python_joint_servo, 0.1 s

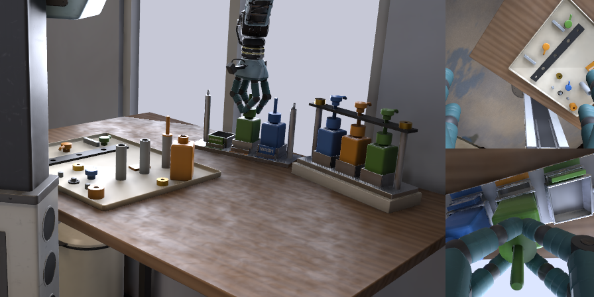R joints 84 45 -122 55 -71 58 134, 549 -412 124, 0 0 -100, 61 79 0, 0, tips 20 -4 127, 19 7 129, -19 12 130, -19 -15 131. L joints 114 38 -96 95 -70 98 -33, 472 144 453, 0 0 -100, 0 -100 0, 112, tips 19 66 131, 19 -66 131, -19 -66 131, -19 66 131. Torso joints 841. Base. Camera -1075 -464 478, 96 7 -28, 9 -99 6
right.servo_j([1.473, 0.782, -2.129, 0.961, -1.242, 1.018, 2.334])
right.gripper.move(0.000)
right.move_thumb(0.020, -0.004, 0.127)
right.move_index(0.019, 0.007, 0.129)
right.move_middle(-0.019, 0.012, 0.130)
right.move_ring(-0.019, -0.015, 0.131)
left.servo_j([1.993, 0.667, -1.669, 1.661, -1.227, 1.703, -0.569])
left.gripper.move(0.112)
left.move_thumb(0.019, 0.066, 0.131)
left.move_index(0.019, -0.066, 0.131)
left.move_middle(-0.019, -0.066, 0.131)
left.move_ring(-0.019, 0.066, 0.131)
torso.move(0.841)
base.move(0.000, 0.000, 0.000)

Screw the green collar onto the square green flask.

right.servo_j([1.471, 0.781, -2.127, 0.955, -1.237, 1.021, 2.329])
right.gripper.move(0.024)
right.move_thumb(0.019, -0.022, 0.131)
right.move_index(0.019, 0.022, 0.131)
right.move_middle(-0.019, 0.022, 0.131)
right.move_ring(-0.019, -0.022, 0.131)
left.servo_j([1.993, 0.666, -1.669, 1.660, -1.227, 1.703, -0.569])
